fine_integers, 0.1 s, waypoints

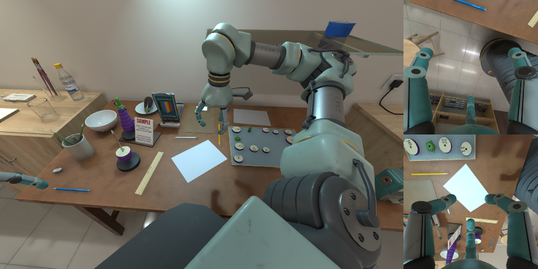R 362 -358 218, 1 0 -100, -24 97 0, 62, tips 0 -39 147, 34 19 146, -33 20 146. L 479 199 211, 0 0 -100, 0 -100 0, 142, tips 0 82 147, 71 -41 147, -71 -41 147. Base. Head -41 43. Camera 87 -56 549, 55 -48 -69, -66 -75 0
36208,-35765,21837,-3734,31102,-5,6161,0,-3904,14661,3358,1915,14625,-3339,1961,14612,47934,19945,21058,-31416,-6,29,14210,0,8201,14657,7109,-4105,14653,-7108,-4105,14653,0,0,0,-7189,7513

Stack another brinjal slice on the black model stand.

31347,-43256,17625,-3764,31233,-61,6196,0,-3916,14661,3382,1919,14626,-3360,1962,14611,47937,19991,21049,-31418,-9,12,14210,0,8202,14656,7109,-4105,14653,-7109,-4106,14653,5,13,4,-7144,7510
